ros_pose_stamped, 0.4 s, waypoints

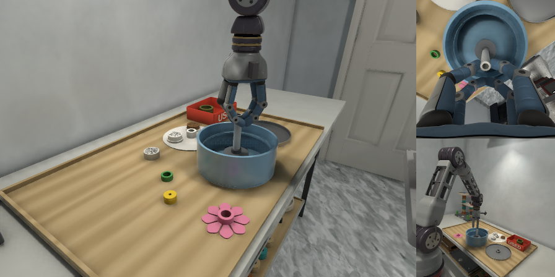R 745 152 151, -1 0 -100, -66 -75 1, 10, tips 18 -13 146, 18 13 146, -18 5 143, -18 -5 143. Base. Camera 509 640 362, 50 -75 -44, -83 -56 1
pose: {position: {x: 0.7451, y: 0.1524, z: 0.1509}, orientation: {x: 0.936, y: -0.353, z: -0.002, w: 0.002}}
gripper: {position: 0.0103}
thumb: {thumb_x: 0.0177, thumb_y: -0.0129, thumb_z: 0.1457}
index: {index_x: 0.0184, index_y: 0.0134, index_z: 0.1464}
middle: {middle_x: -0.0184, middle_y: 0.0049, middle_z: 0.1429}
ring: {ring_x: -0.0184, ring_y: -0.0050, ring_z: 0.1430}
base: {forward: 0.0000, left: 0.0000, turn_left: 0.000}

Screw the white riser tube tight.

pose: {position: {x: 0.7456, y: 0.1552, z: 0.1509}, orientation: {x: 0.913, y: -0.409, z: -0.002, w: 0.003}}
gripper: {position: 0.0000}
thumb: {thumb_x: 0.0183, thumb_y: 0.0099, thumb_z: 0.1335}
index: {index_x: 0.0184, index_y: -0.0215, index_z: 0.1259}
middle: {middle_x: -0.0184, middle_y: -0.0199, middle_z: 0.1271}
ring: {ring_x: -0.0184, ring_y: 0.0198, ring_z: 0.1271}
base: {forward: 0.0004, left: 0.0000, turn_left: 0.000}
